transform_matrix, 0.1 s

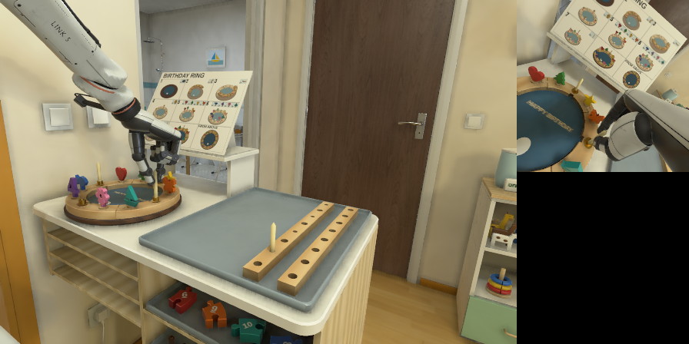R 585 251 110, 5 0 -100, 100 0 5, 0, tips 21 53 177, 23 79 179, 9 64 89, -14 61 79, -31 59 72. Base. Camera 53 -385 326, 84 49 -24, 51 -86 4
matrix: -0.004 0.999 0.048 0.585 1.000 0.004 0.001 0.251 0.001 0.048 -0.999 0.110; gripper: 0.000; thumb: 0.021 0.053 0.177; index: 0.023 0.079 0.179; middle: 0.009 0.064 0.089; ring: -0.014 0.061 0.079; little: -0.031 0.059 0.072
base: 0.000 0.000 0.000

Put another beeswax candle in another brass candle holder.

matrix: -0.003 0.999 0.048 0.585 1.000 0.003 0.002 0.251 0.002 0.048 -0.999 0.106; thumb: 0.022 0.061 0.174; index: 0.024 0.071 0.176; middle: 0.009 0.063 0.089; ring: -0.015 0.061 0.079; little: -0.030 0.058 0.073
